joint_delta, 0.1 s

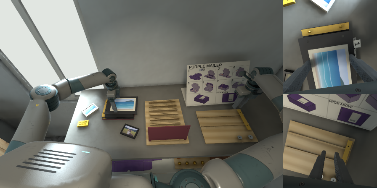R joints 91 80 -96 70 93 -83 -12, 515 -744 139, 4 2 -100, 3 -100 -2, 26. L joints 91 7 -108 65 99 -74 -43, 710 0 83, 0 0 -100, 99 -16 0, 114. Torso joints 736. Base. Camera 19 -142 907, 67 -3 -74, -12 -99 -6

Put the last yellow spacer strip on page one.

R436480486371528548452500 L500500500499501499499487 B500500500
